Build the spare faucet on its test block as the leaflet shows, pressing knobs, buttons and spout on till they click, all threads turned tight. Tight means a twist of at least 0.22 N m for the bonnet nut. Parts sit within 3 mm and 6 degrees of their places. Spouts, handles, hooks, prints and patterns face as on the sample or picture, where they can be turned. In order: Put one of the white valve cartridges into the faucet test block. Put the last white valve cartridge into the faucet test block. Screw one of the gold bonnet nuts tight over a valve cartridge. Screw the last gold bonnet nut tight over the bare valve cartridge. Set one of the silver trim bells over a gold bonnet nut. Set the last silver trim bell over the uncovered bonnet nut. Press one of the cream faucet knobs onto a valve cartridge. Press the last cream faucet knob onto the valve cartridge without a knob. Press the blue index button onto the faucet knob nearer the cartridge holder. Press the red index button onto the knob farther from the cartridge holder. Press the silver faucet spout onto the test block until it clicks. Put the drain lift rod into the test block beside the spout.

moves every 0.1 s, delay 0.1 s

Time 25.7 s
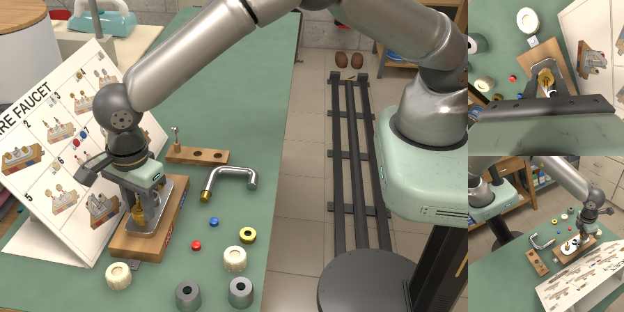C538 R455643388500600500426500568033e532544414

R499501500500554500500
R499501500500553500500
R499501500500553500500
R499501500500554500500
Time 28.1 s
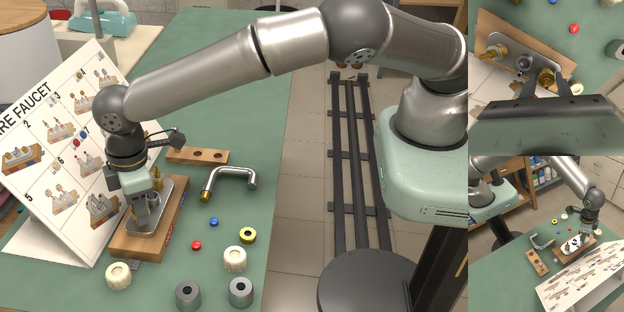C538 R455643387500600500547500412040e540553389

R500500500500446500500
R500500500500445500500
R500499500500445500500
R500500500500445500500
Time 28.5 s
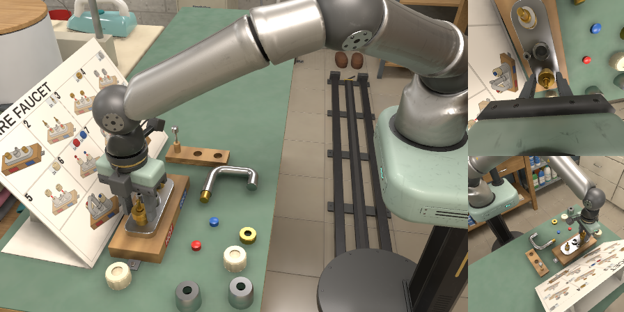C538 R455643388500600500599500485040e538549395

R500500500500445500500
R500500500500445500500
R500500500500445500500
R500500500500445500500
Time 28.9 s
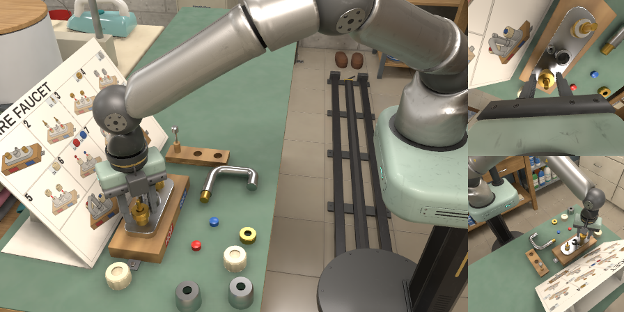C538 R455643387500600500577500563040e536547401

R500500500500445500500e496497510
R500500500500445500500
R500500500500445500500
R500500500500445500500
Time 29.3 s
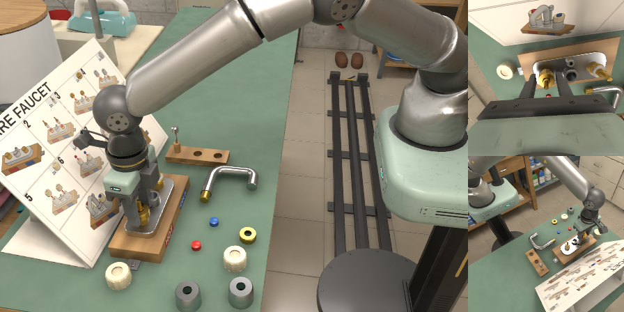C538 R455643388500600500504500600040e534545406

R500500500501446500500
R500500500501446500500
R500500500500445500500
R500500500500445500500
